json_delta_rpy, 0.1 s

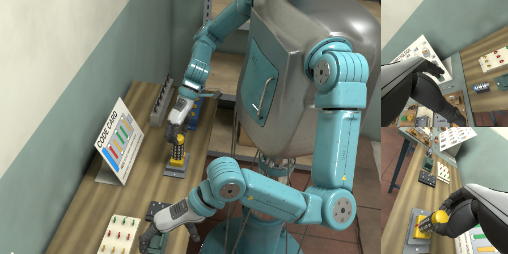R 332 -71 925, -1 0 -100, 78 63 0, 27, tips 15 25 124, 21 67 125, 4 67 125. L 457 396 1030, 0 0 -100, -100 0 0, 96, tips 15 12 123, 21 -106 124, 4 -106 125. Base. Camera 589 965 1833, -21 -75 -63, -97 24 5

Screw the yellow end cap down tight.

{"right": {"position": {"x": 0.1, "y": -0.8, "z": -0.1}, "rotation": {"roll": 0.2, "pitch": -0.1, "yaw": -11.2}, "grip": 0.13}}
